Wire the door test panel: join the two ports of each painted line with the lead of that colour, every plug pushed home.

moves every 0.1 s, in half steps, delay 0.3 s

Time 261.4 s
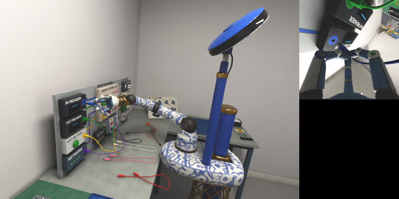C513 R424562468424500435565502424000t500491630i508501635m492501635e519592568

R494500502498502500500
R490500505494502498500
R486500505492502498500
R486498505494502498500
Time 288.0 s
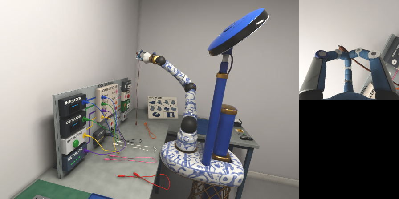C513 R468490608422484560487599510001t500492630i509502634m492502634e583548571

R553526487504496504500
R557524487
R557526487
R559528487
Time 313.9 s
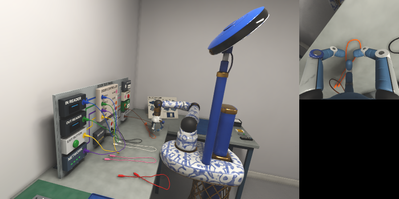C513 R523648576500600500400500493023t500481633i517510633m483509632e604590583

R500512500500502500500
R500524498
R500536498500504500500
R502544498498506500500
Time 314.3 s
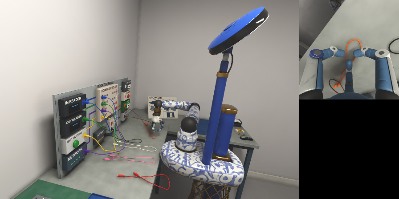C513 R523648576500600500400500494023t500481633i517510633m483509632e604591583

R502540498e500524500
R500530498500502500500e498522502
R500520500e498516500
R500514500
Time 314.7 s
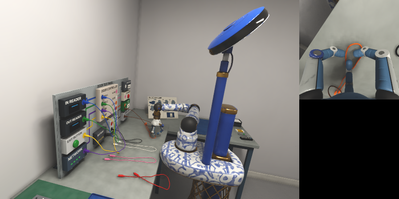C513 R523657575500600499400500497023t500481633i517510633m483509632e604595583

R500508500
hold
hold
hold
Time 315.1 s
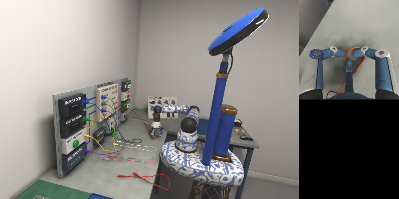C513 R523660575500600500400500497023t500481633i517510633m483509632e604597583

hold
R500502500
R500504500
R500506500
R500506500
R500504500
R500502500t500505500i495498500m504498500
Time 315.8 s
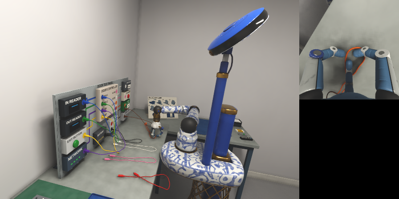C513 R523661576500600500400500497023t500481633i517510633m483509632e604597583

hold
Rt500505500i495498500m504498500
Rt500504500i495497500m504498500
Rt500504500i496497500m504498500
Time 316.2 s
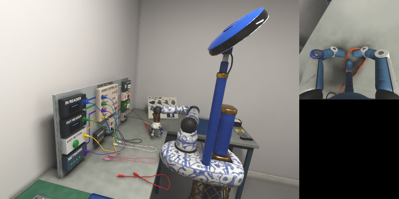C513 R523662576500600500400500497017t500484633i514508633m486508633e604598583

Rt500504500i496497500m504497500
Rt500505500i495497500m504497500
R500502500t500505500i495497500m504497500
R500504500t500506499i495497499m505497499
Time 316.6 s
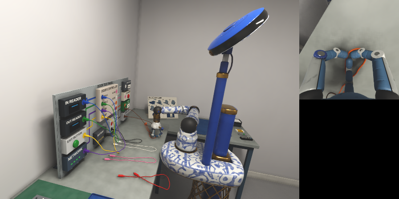C513 R523662576500600500400500497007t500489633i509505633m490506633e604598583

Rt500501499i497498499m501499499
R500506500500500498500t500504497i495497496m505498496
Rt500506496i492495494m508496495
Rt500508495i490494493m510495493
hold
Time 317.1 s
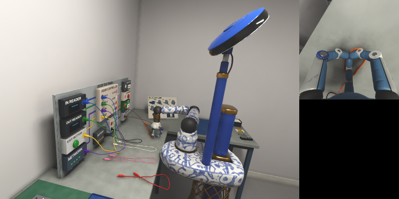C513 R523662576500600500400500497003t500491634i507504634m491505634e604597583

hold
hold
hold
hold
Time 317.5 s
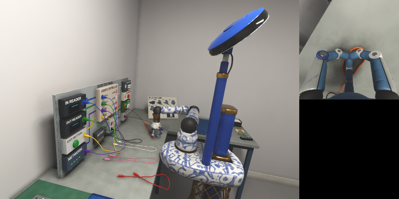C513 R523662575500600500400500497001t500492633i507504633m492505633e604597583

R500494498
R498482498502500502500
R498470498502502502500
R498462496500504500500
R496448496500506500500
R496434494500508500500e498470500
R495422490498510500500
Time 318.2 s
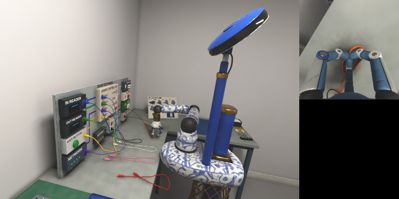C513 R523657575500600501400500498001t500492633i507504634m492505633e604594583

R493412488498512500500
R489408485500514500500
R489406479500514498500e480446495
R484408473500514500500
